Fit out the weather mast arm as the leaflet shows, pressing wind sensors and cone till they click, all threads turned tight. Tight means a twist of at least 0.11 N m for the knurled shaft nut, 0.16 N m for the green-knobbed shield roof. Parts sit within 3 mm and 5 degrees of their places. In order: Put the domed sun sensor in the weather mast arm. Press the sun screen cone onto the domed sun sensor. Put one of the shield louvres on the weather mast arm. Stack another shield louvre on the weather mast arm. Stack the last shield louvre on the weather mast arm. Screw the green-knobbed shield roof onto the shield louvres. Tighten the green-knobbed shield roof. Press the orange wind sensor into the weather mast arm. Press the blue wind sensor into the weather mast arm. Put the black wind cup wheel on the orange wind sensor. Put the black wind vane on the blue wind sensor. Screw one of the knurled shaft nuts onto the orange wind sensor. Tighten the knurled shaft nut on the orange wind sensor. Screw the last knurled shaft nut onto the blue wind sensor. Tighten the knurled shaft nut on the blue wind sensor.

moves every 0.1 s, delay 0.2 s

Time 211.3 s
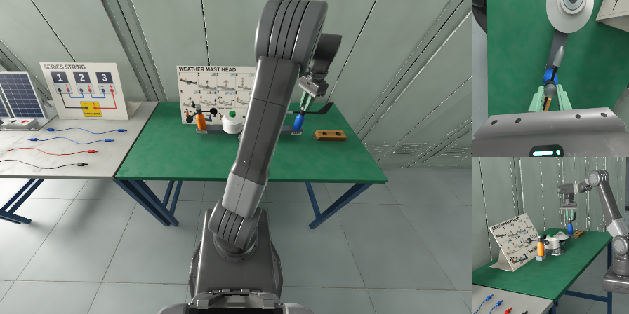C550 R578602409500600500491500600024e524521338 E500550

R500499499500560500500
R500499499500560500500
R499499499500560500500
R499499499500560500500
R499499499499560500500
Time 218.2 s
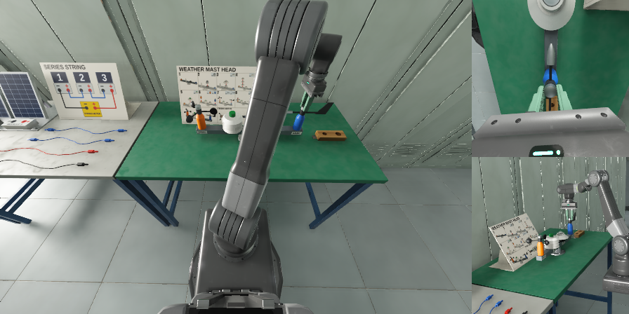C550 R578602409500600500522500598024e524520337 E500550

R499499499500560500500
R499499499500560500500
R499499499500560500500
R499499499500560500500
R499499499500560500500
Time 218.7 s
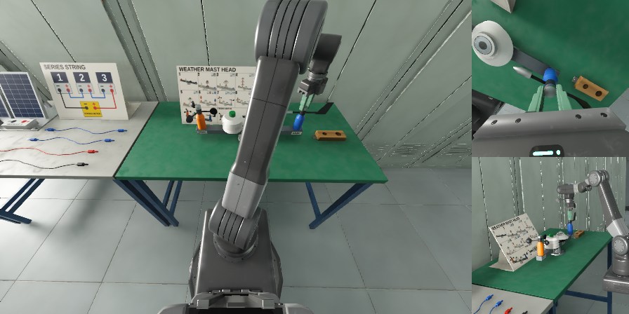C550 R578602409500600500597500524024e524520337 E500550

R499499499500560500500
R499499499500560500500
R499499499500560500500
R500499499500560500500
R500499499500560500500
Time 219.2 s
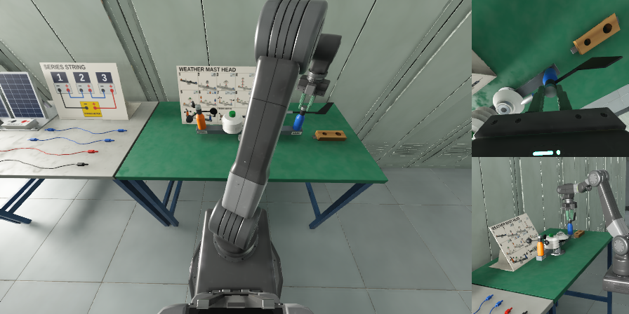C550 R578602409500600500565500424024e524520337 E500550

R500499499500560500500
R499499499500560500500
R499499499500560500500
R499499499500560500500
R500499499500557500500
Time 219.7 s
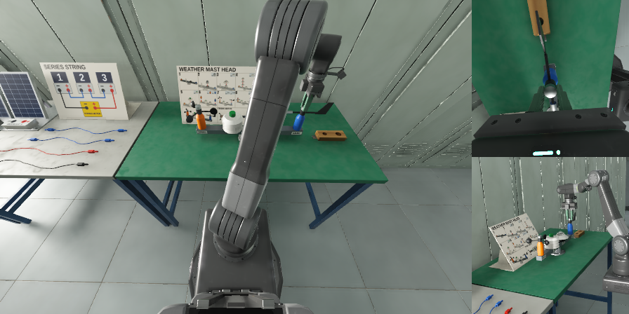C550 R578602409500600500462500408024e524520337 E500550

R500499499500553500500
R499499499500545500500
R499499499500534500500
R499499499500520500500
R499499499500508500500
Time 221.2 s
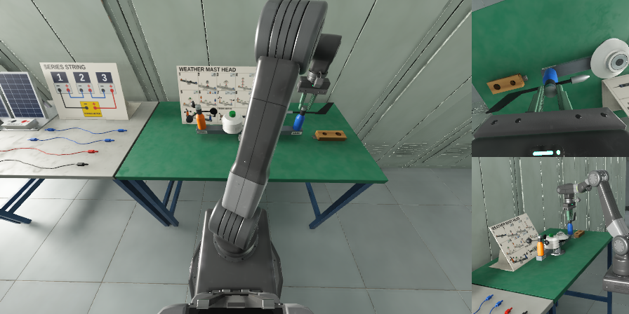C550 R578602409500600500402500521024e524521338 E500550

R499499499500501500536
hold
hold
hold
hold
hold
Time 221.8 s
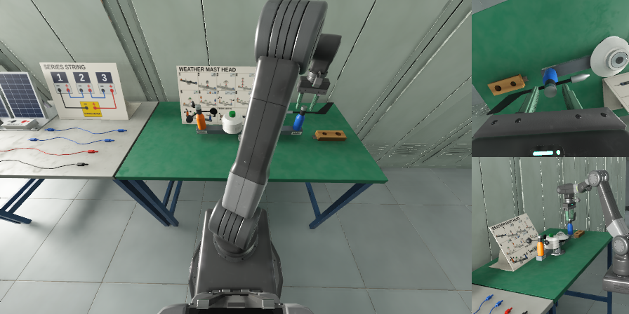C550 R578602409500600500402500522060e524521338 E500550

R500497499
R499493499
R499487498500498500500
R498481496500496500500
R495479491500491500500
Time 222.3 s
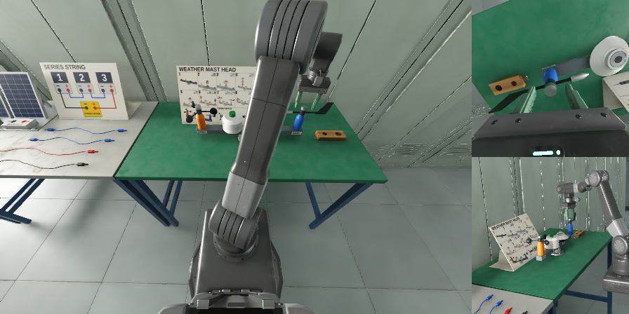C550 R578600409500600500402500521060e524520337 E500550

R490478483500483500500
R485478475501476500500
R481477469500472500500
R480478467500472500500
R481480469500473500500
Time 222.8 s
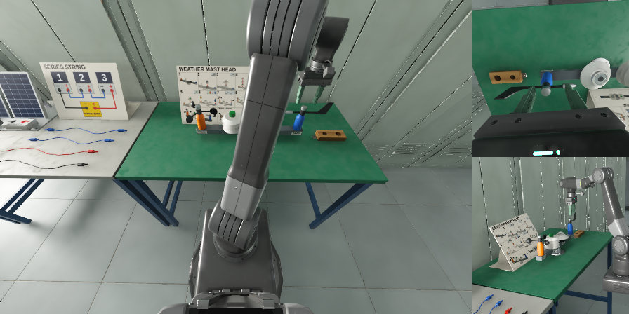C550 R571587398500600500402500482060e518514326 E500550

R484483473500476500500
R487487478499481500500
R491491484499487500500
R494494490500491501500
R496496494500495501500
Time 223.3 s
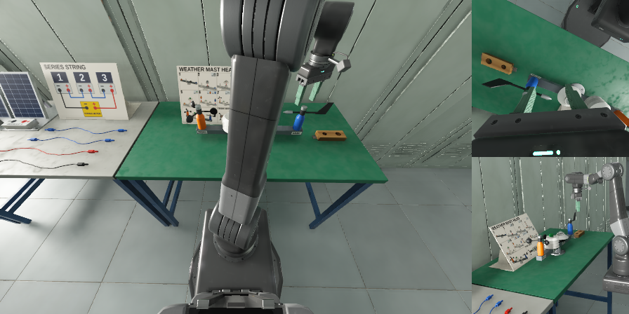C550 R565581387501600500413501450060e511510313 E500550

hold
hold
hold
hold
hold
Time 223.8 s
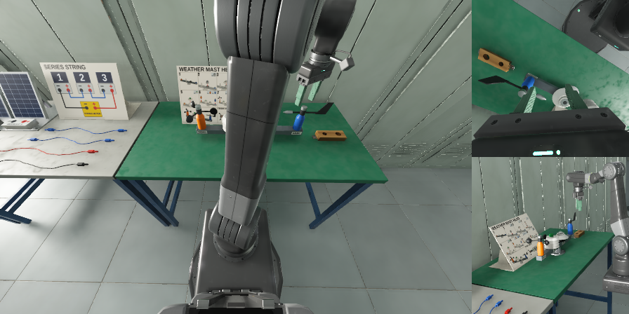C550 R564580386500600500416500446060e511509311 E500550

hold
hold
hold
hold
hold
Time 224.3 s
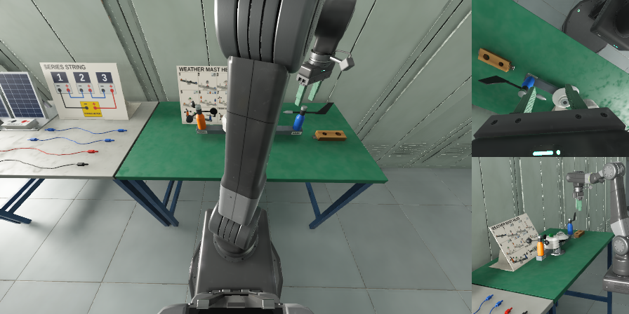C550 R564580386500600500416500446060e511509311 E500550

done
